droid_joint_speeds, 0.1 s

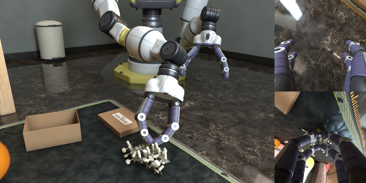R joints 67 -4 -46 42 -2 -71 -44, 1065 -164 61, 48 -31 -82, 17 95 -27, 3, tips 29 -15 234, 29 14 234, -29 10 234, -29 -11 234. L joints 10 -14 -7 132 -6 -102 66, 604 198 164, 39 -17 -91, -40 -92 0, 202, tips 29 117 235, 29 -117 235, -29 -117 235, -29 117 235. Torso joints 111. Camera 1743 -287 505, -93 10 -35, 10 99 0

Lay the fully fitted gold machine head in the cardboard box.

[-0.02, -0.02, 0.07, 0.08, 0.12, -0.08, -0.03, 1.00, 0.000, 0.000, 0.000, 0.000, 0.000, 0.000, 0.000, 0.000, 0.000, 0.000, 0.000, 0.000, 0.00, 0.00, 0.00, 0.00, 0.00, 0.00, 0.00, 0.00, 0.000, 0.000, 0.000, 0.000, 0.000, 0.000, 0.000, 0.000, 0.000, 0.000, 0.000, 0.000, 0.000]
